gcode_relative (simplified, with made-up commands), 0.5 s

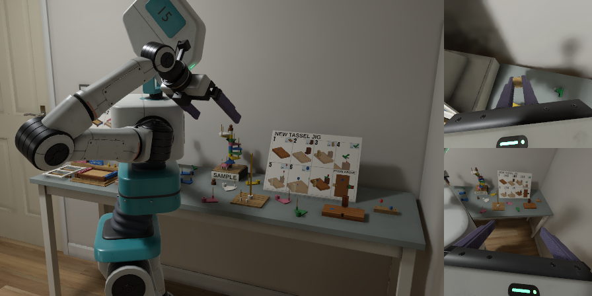R 217 -214 1269, 61 52 -60, 66 -75 3, 128. L 188 899 892, 14 56 -82, 97 -24 0, 21. Base. Camera 7 -1250 1435, 21 95 -24, 98 -21 1

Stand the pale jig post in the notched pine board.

T2 G91 G1 X53.9 Y-98.8 Z67.7 A0.1 B-0.2 C-10.8 S0.5
